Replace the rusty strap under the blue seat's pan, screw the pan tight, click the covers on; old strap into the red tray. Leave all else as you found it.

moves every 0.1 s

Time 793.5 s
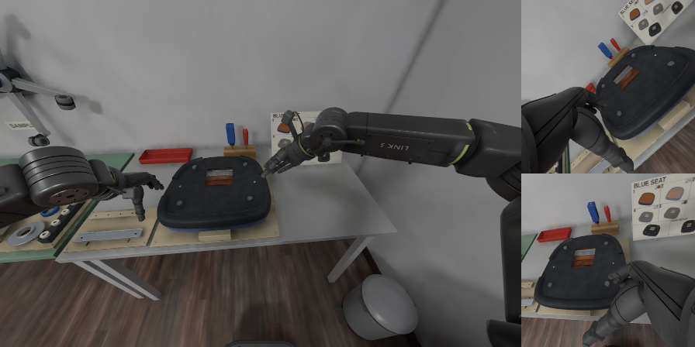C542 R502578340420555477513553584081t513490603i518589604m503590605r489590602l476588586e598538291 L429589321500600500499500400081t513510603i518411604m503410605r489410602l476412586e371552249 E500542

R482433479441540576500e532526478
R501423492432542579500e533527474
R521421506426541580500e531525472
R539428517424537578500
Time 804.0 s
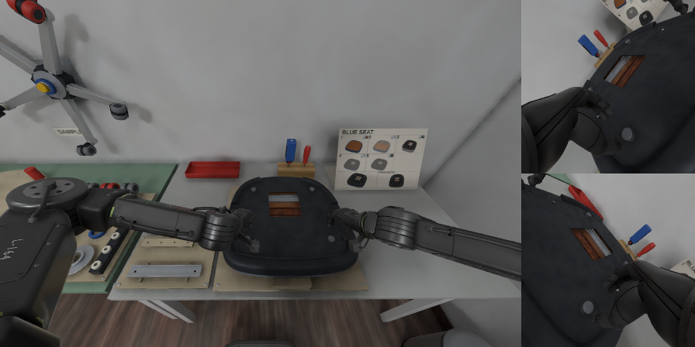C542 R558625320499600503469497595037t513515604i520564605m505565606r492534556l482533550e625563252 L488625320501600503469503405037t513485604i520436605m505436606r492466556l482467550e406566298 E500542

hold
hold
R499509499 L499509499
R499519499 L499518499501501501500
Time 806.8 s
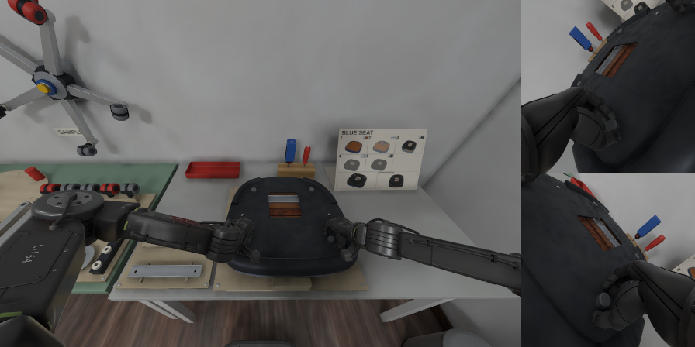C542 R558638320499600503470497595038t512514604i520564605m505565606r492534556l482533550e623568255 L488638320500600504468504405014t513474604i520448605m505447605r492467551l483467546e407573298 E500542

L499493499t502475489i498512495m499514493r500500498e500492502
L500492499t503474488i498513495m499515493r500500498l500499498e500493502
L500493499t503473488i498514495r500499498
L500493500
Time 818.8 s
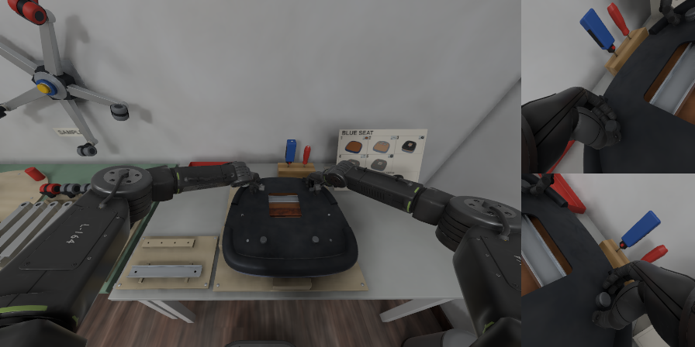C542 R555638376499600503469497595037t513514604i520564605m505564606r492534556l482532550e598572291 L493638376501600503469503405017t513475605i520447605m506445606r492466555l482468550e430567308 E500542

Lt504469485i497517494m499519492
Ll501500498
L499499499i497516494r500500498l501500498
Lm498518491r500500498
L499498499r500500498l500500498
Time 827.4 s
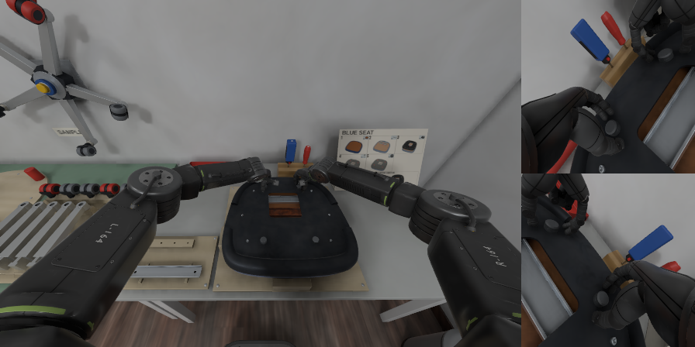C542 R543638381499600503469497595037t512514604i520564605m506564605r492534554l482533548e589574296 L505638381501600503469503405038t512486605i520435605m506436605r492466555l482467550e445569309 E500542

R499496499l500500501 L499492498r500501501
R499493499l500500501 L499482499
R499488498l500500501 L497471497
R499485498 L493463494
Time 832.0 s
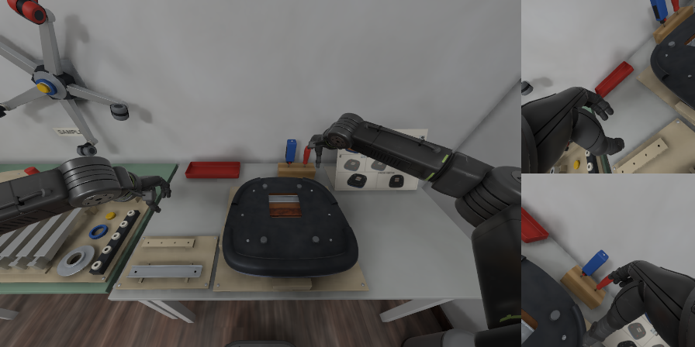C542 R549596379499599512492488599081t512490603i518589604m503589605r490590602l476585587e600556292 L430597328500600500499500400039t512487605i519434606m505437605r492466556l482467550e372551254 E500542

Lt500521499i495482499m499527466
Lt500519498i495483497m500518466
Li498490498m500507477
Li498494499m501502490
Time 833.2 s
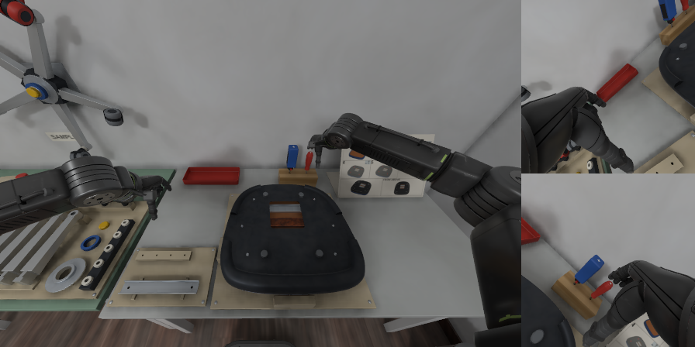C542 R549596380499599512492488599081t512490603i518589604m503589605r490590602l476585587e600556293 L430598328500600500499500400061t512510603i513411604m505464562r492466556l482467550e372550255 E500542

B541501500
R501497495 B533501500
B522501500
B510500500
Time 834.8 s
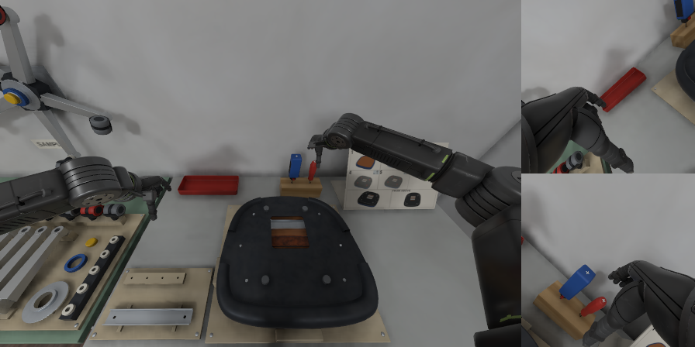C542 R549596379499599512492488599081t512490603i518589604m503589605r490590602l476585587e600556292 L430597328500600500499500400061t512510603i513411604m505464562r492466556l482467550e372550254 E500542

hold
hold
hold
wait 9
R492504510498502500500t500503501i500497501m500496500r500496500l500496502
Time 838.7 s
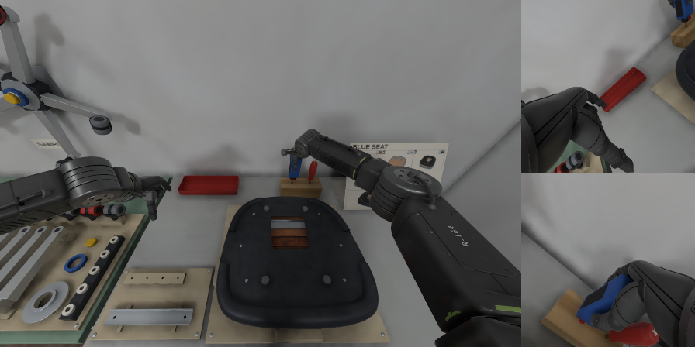C542 R536621397500600500501500600043t513511604i517566605m504568605r490569602l477570592e570567306 L430598328500600500499500400061t512510603i513411604m505464562r492466556l482467550e372551254 E500542

Rt500499500i500495500m500495500r500495500l500496500
R501499499i500501500m500495500r500495500l500495500
Rm500495500r500495500
Rm500495500r500495500l500496500
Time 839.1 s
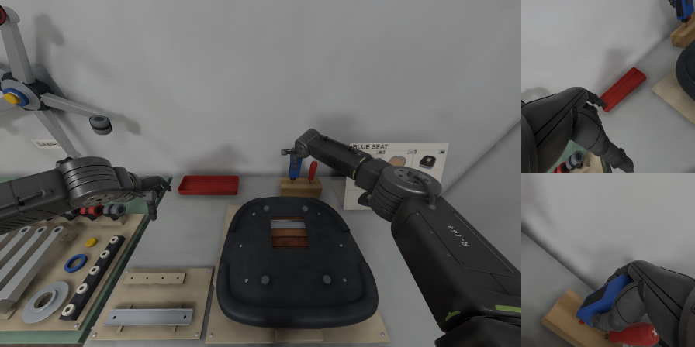C542 R536621397499600500501500600042t513510604i517565605m504563605r489563602l477564592e570567306 L430598328500600500499500400061t512510603i513411604m505464562r492466556l482467550e372551254 E500542

Rt500506500i500497500m500499500r500495500l500496500
Rt501516498i500492499m500499499r500497500
Rt501525496i500488499m500497499
Rt501524495i500490498m500494498r501497499
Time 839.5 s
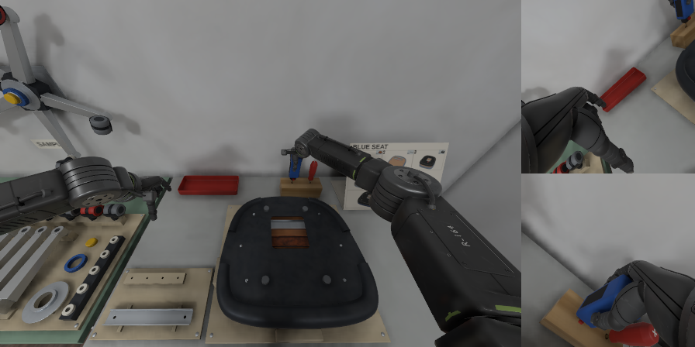C542 R536621397500600500501500600038t513513604i517563605m504563605r489562602l477560592e570567306 L430598328500600500499500400061t512510603i513411604m505464562r492466556l482467550e372551254 E500542

Rt501523495i500488498m500492498r501496499l500498500
Ri500487497
Rt500523495
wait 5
R501486498500499500500 L501501498500504500500
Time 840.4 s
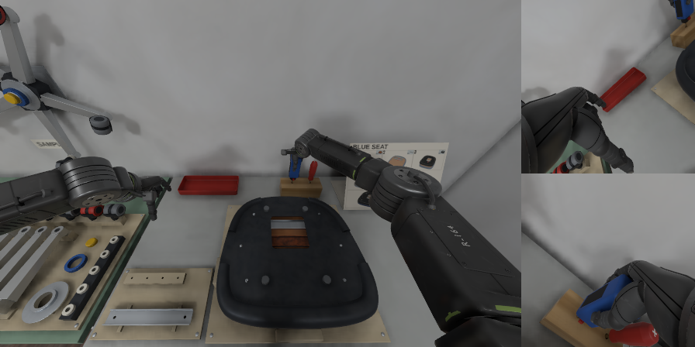C542 R536621397500600500501500600037t514513604i518562605m503562605r490562602l477558592e570567306 L430598328500600500499500400061t512510603i513411604m505464562r492466556l482467550e372551254 E500542

R501473498500497500500 L502503497500509500500
R501459499500496500500 L502504495500513500500
R501451498500495500500 L502504494500515500500
R500445498500493500500 L502504494500516500500
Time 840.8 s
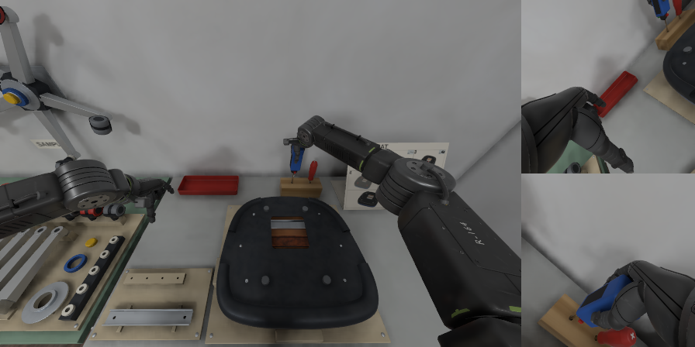C542 R536608397500600500496500600037t514513605i518562605m503562605r490562602l477558592e572562306 L430599326500600500484500401061t512510603i513411604m505464562r492466556l482467550e372552251 E500542

R501444496500491500500 L502504494500516500500
R503446489500490500500e513475497 L502505495501515500500e499503496
R506450479500490500500e524477492 L502505495500515500500e499503497
R511461463501490500500t499523495e541483484 L502505494500516500500
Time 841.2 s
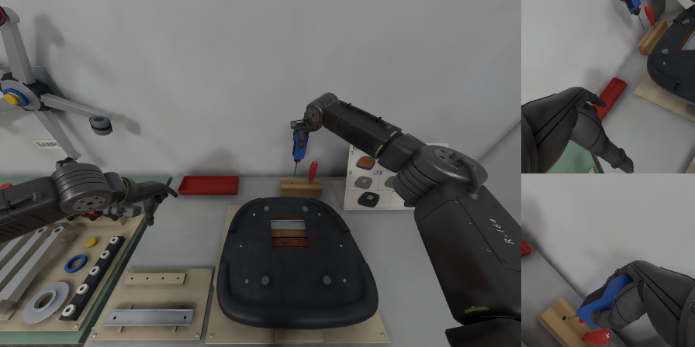C542 R537591393500600500484500599037t514513605i518562605m503562605r490562602l477558592e578554304 L431602325500600500466500406061t512510603i513411604m505464562r492466556l482467550e371553248 E500542

R515475449501491500500e552491476 L503504494500516500500
R517486439500492500500 L503504494501516500500
R518492435499493501500 L503504494500515500500
R518494434499494501500 L502505495500515500500
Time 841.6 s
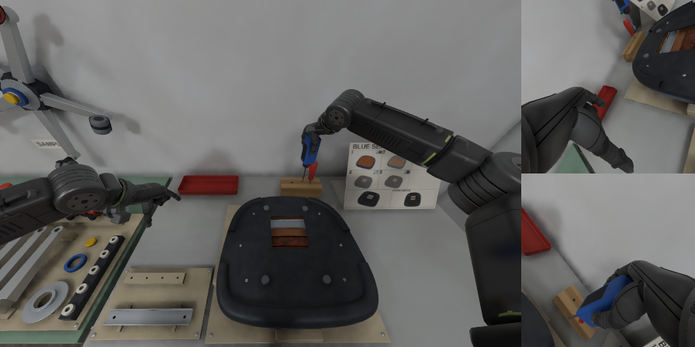C542 R542585373500600502475498597037t513513605i518562605m503562605r490562602l477558592e596551295 L431603324500600500449500414061t512510603i513411604m505464562r492466556l482467550e370554247 E500542

R518495433499494500500 L502505495500516500500
R518496433499494500500 L502505495500516500500
R518496433499493500500e537497458 L501505494500516500500
R518495434499493500500 L502505494500516500500e500498503
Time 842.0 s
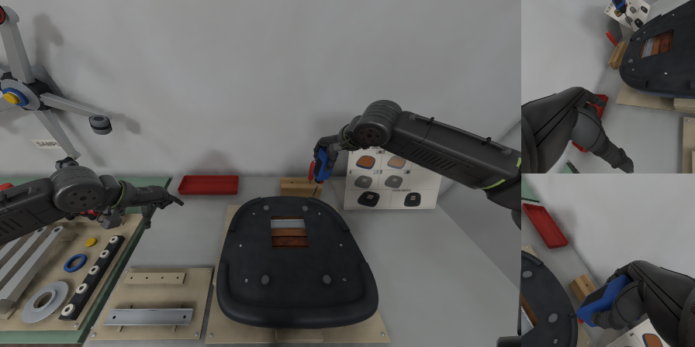C542 R548584351500600503468498595037t513513605i518562605m503562605r490562602l477558592e611552281 L432605322500600500433500426061t512510603i513411604m505464562r492466556l482467550e370554247 E500542

R518495434499493500500 L502505495500515500500e501498504
R517495434499494500500 L502505495500515500500e501497505
R516496435499494500500 L502505495500515500500e501499505
R514496443499495500500 L501504495500515500500e501499505
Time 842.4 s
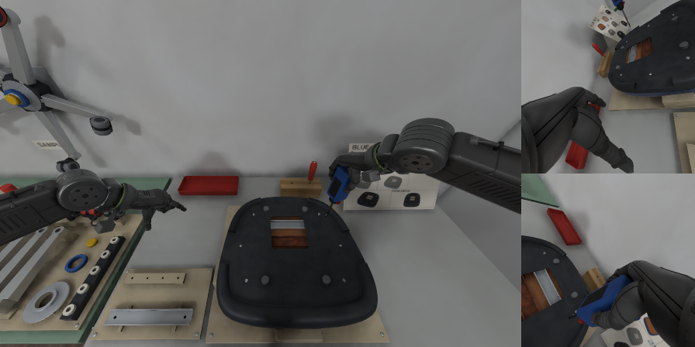C542 R553583329500600503461497592037t513513605i518562605m503562605r490562602l477558592e622552264 L432607321500600500421500439061t512510603i513411604m505464562r492466556l482467550e370555248 E500542

R512497454499495500500 L501504495500513500500
R507498471 L501502497500509500500
hold
L500500499
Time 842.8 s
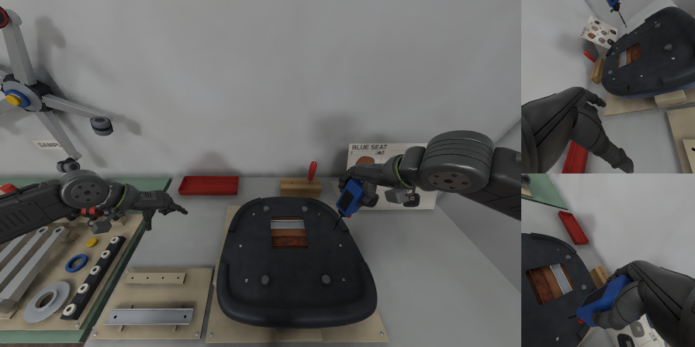C542 R556583320500600503458498591037t513513605i518562605m503562605r490562602l477558592e625552253 L433608321500600500415500447061t512510603i513411604m505464562r492466556l482467550e371555249 E500542

R500499498499500500500
hold
hold
hold
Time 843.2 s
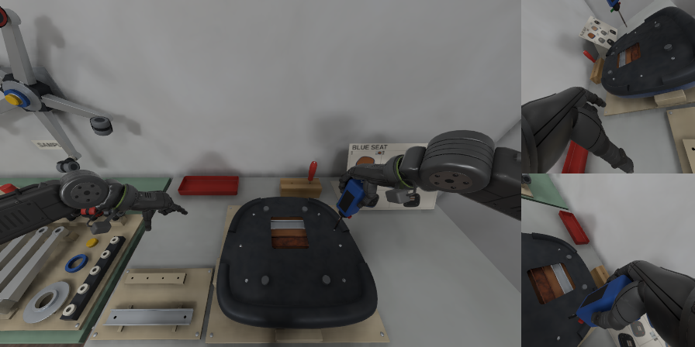C542 R556583320500600502458498591037t513513605i518562605m503562605r490562602l477558592e625552253 L433609320500600500415500447061t512510603i513411604m505464562r492466556l482467550e371555249 E500542

hold
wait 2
B495500500
R500498499 B483499500
B467498500
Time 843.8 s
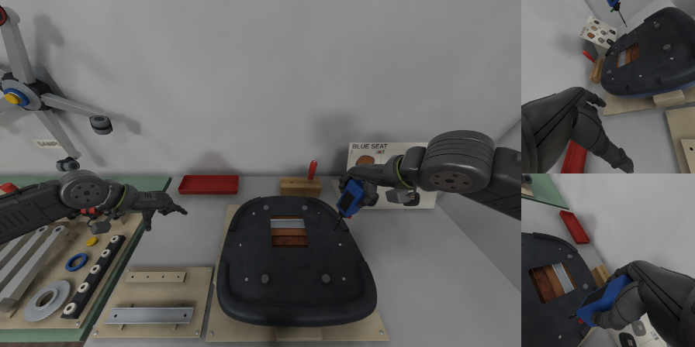C543 R556583319500600501458499591037t513513605i518562605m503562605r490562602l477558592e626552250 L433609319500600499415500447061t512510603i513411604m505464562r492466556l482467550e371555246 E500542

B455497500
B449497500
B450497500
B459498500
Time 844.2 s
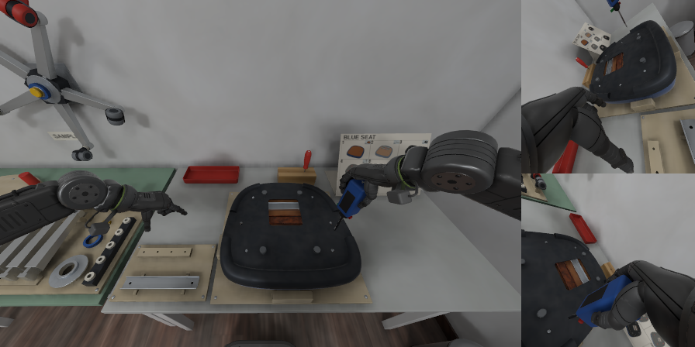C542 R556582320500600502458498591037t513513605i518562605m503562605r490562602l477558592e625552254 L433608320500600501415500447061t512510603i513411604m505464562r492466556l482467550e370555250 E500542

B473499501
hold
hold
hold
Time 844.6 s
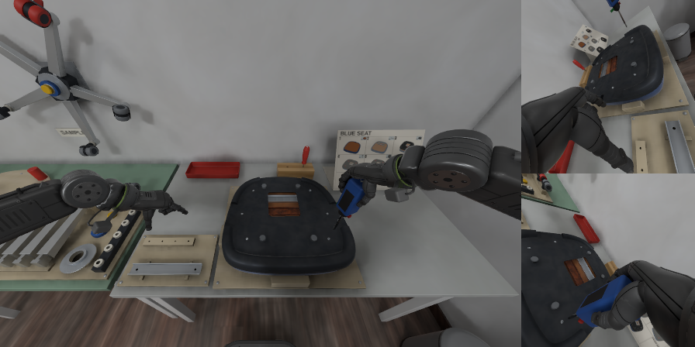C542 R556583321500600502458498591037t513513605i518562605m503562605r490562602l477558592e625552254 L433608321500600500415500447061t512510603i513411604m505464562r492466556l482467550e371555250 E500542

hold
hold
hold
hold
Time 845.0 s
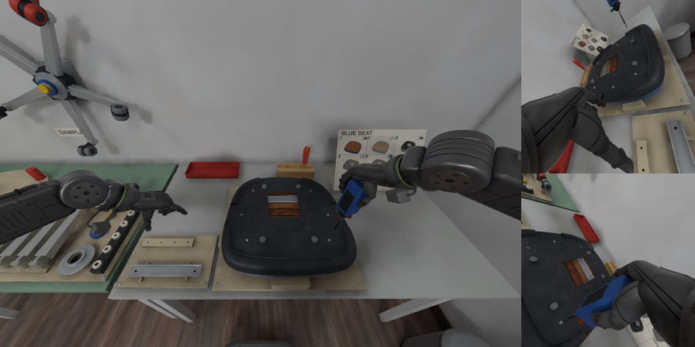C542 R556583320500600502458498591037t513513605i518562605m503562605r490562602l477558592e625552253 L433608320500600500415500447061t512510603i513411604m505464562r492466556l482467550e370555249 E500542

hold
hold
hold
hold
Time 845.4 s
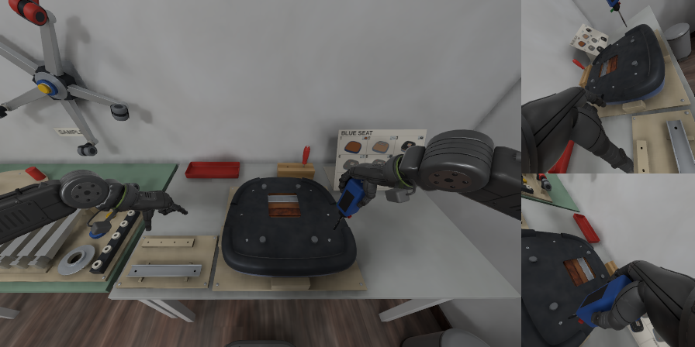C542 R556583320500600502458498591037t513513605i518562605m503562605r490562602l477558592e625552253 L433609320500600500415500447061t512510603i513411604m505464562r492466556l482467550e371555249 E500542

R500505499
R500514501
R501520502
R501520501
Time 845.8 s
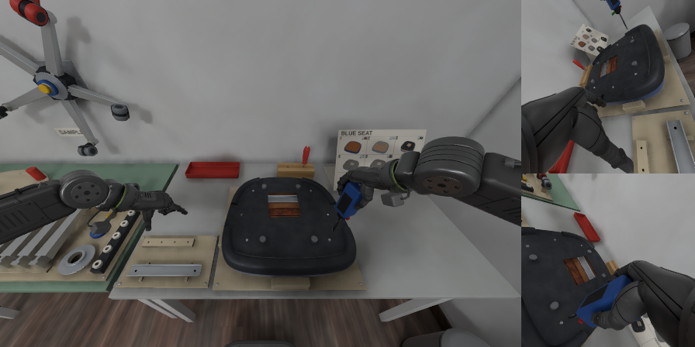C542 R556586321500600502458498591037t513513605i518562605m503562605r490562602l477558592e625553253 L433608320500600500415500447061t512510603i513411604m505464562r492466556l482467550e371555249 E500542

R501513499
R500506498
hold
hold
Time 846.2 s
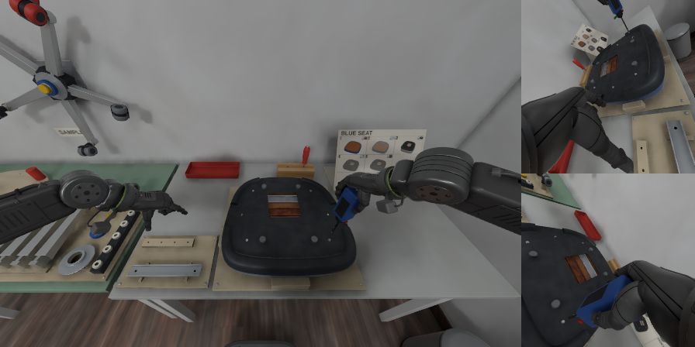C542 R556591321500600502458498591037t513513605i518562605m503562605r490562602l477558592e626554253 L433608320500600500415500447061t512510603i513411604m505464562r492466556l482467550e371555249 E500542

hold
hold
R500498499t499524494i499489498m501493498r500496499
hold
hold
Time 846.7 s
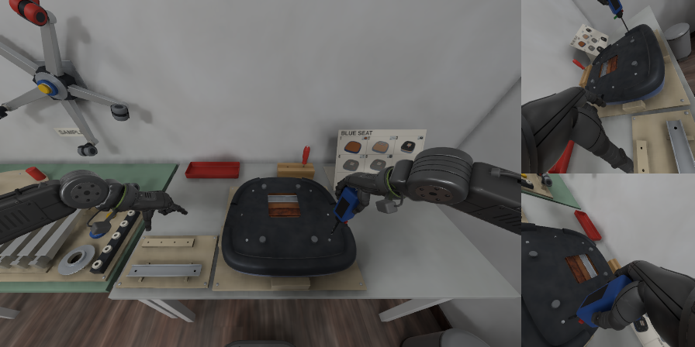C542 R556591321500600502458498591037t513513604i517562605m504562605r489562602l477558592e626554253 L433609320500600500415500447061t512510603i513411604m505464562r492466556l482467550e371555249 E500542

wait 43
Rt501523495i500488498
hold
hold
hold
hold
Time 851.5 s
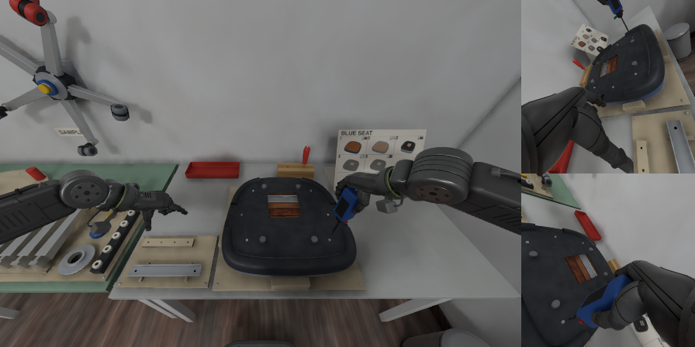C542 R556591321500600502458498591037t513513605i517562605m504562605r489562602l477558592e626554253 L433609320500600500415500447061t512510603i513411604m505464562r492466556l482467550e371555249 E500542

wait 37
Rt500523494m500494499
hold
hold
hold
hold
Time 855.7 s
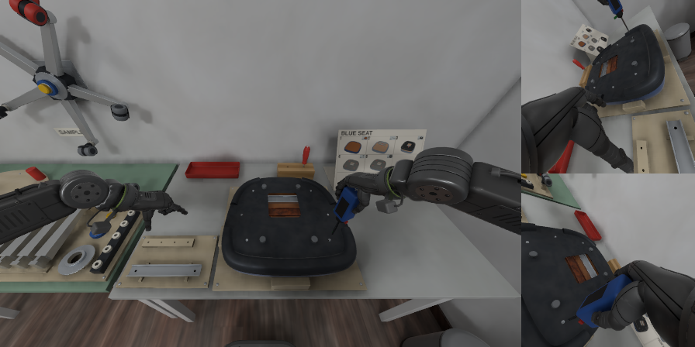C542 R556591321500600502458498591037t513513604i517562606m504563606r489562602l477558592e626554253 L433609320500600500415500447061t512510603i513411604m505464562r492466556l482467550e371555249 E500542

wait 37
Rt499523495m500492498
hold
hold
hold
hold
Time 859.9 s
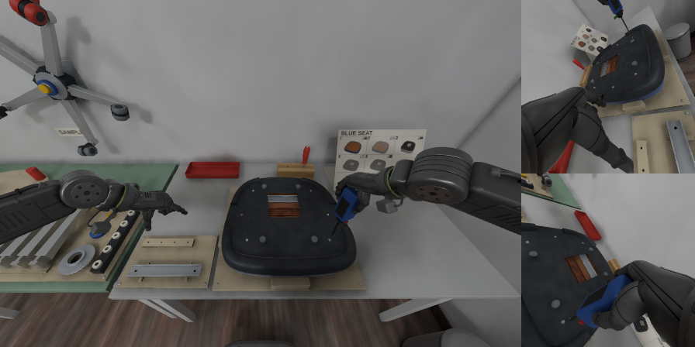C542 R556591321500600502458498591037t512513604i517562606m504562606r489562602l477558592e626554253 L433609320500600500415500447061t512510603i513411604m505464562r492466556l482467550e371555249 E500542

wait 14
Rt501524495i500488497m500493498
hold
hold
hold
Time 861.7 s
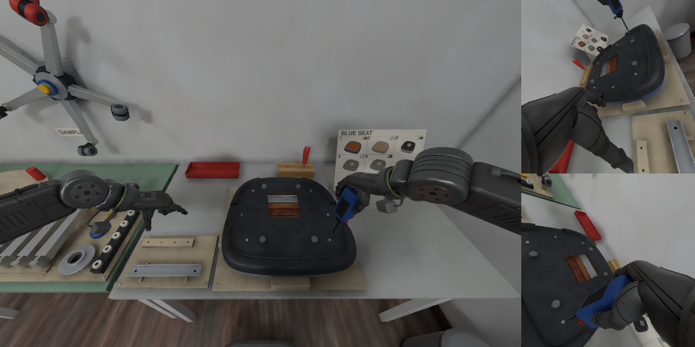C542 R556591321500600502458498591037t512513605i518562605m503562606r489562602l477558592e626554253 L433609320500600500415500447061t512510603i513411604m505464562r492466556l482467550e371555249 E500542

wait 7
R500506497
R500514496
R500518496
R500516497
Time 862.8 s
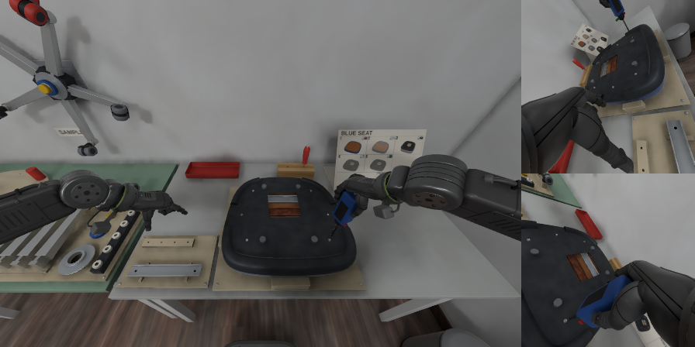C542 R556595320500600502458498591037t512513605i518562605m503562606r489562602l477558592e626555252 L433609320500600500415500447061t512510603i513411604m505464562r492466556l482467550e371555249 E500542

R500512498
R500510498
R500509498
R500508499
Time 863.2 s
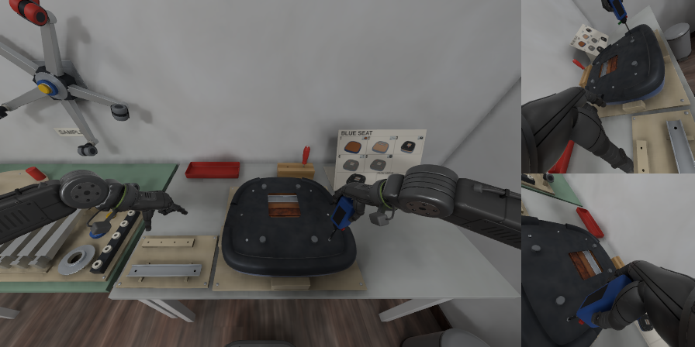C542 R556599320500600502458498591037t512513605i518562605m503562606r489562602l477558592e626556252 L433609320500600500415500447061t512510603i513411604m505464562r492466556l482467550e371555249 E500542

R500507500
R501507501t502524494
R501507500499498500500
R500507499499496500500
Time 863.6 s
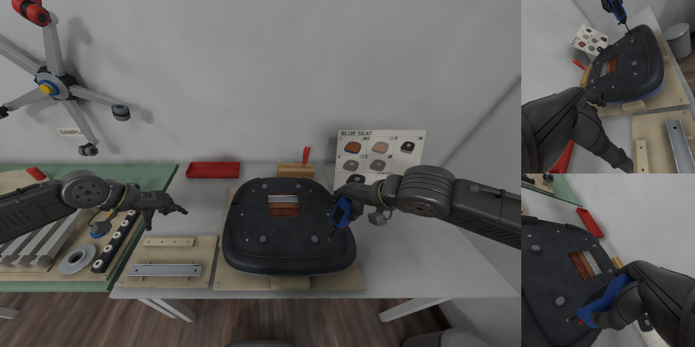C542 R556599321500600502458498591036t514513604i518562605m503562605r489561602l477558592e626556253 L433609321500600500415500447061t512510603i513411604m505464562r492466556l482467550e371555250 E500542

R501506497499494500500
R502506496499493500500
R504506497499492500500
R504506499500492500500t499523495
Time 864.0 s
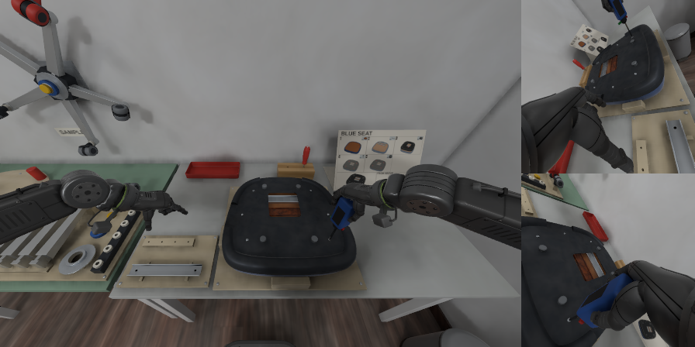C542 R556599320500600502451498587036t514513604i518562605m503561605r489561602l477558592e626556252 L433609321500600500415500447061t512510603i513411604m505464562r492466556l482467550e371555250 E500542

R503507500499494500500
R501507500
Rt500524495r500498500
hold
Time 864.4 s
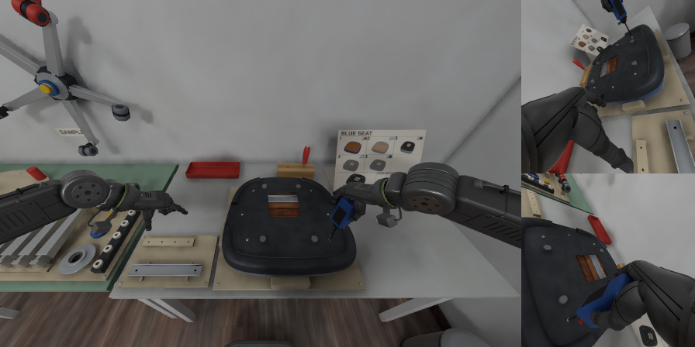C542 R556599321500600502446498584036t514513604i518562605m503561605r489561602l477558592e626556252 L433609321500600500415500447061t512510603i513411604m505464562r492466556l482467550e371555250 E500542

hold
hold
hold
hold
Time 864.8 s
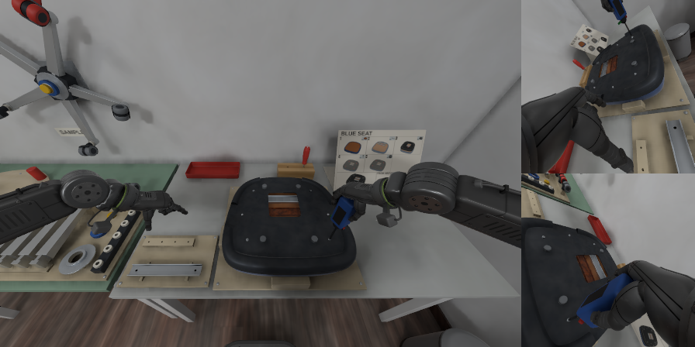C542 R556599321500600502446498584036t514513604i518562605m503561605r489561602l477558592e626556252 L433609321500600500415500447061t512510603i513411604m505464562r492466556l482467550e371555250 E500542

R502507499
hold
R502507499
hold
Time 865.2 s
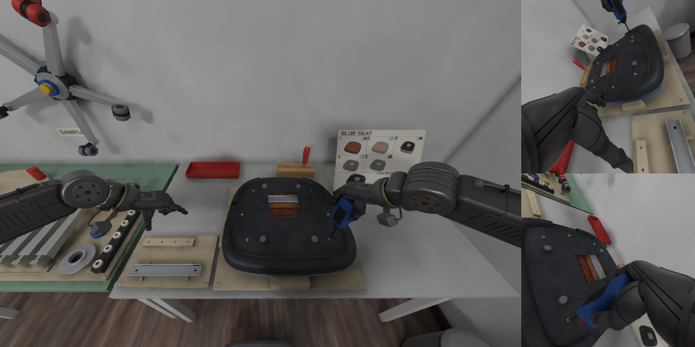C542 R556598320500600502446498584036t514513604i518562605m503561605r489561602l477558592e626556252 L433609321500600500415500447061t512510603i513411604m505464562r492466556l482467550e371555250 E500542

hold
hold
R501507499
hold
